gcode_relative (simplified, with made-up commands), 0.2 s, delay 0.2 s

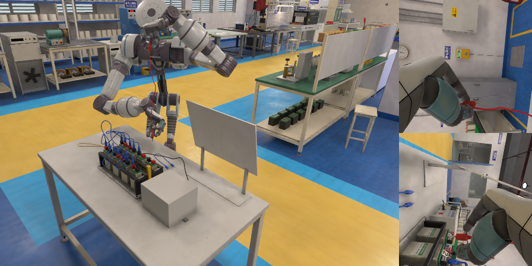R 747 173 192, 90 -10 -44, 20 96 20, 17, tips 22 32 154, 23 84 155, 9 54 93. L 708 167 686, 75 23 -62, -40 91 -14, 0, tips 22 -44 153, 24 -71 155, 9 -56 79. Base. Camera 2145 642 920, -89 -12 -44, -15 99 3

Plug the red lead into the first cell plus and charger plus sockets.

T1 G91 G1 X-3.1 Y0.1 Z-0.1 A0.0 B0.0 C0.0 S9.4
T1 M100 (thumb) -0.1 7.1 -1.0
T1 M100 (index) 1.1 -5.2 -1.0
T1 M100 (middle) 0.0 0.0 -1.1
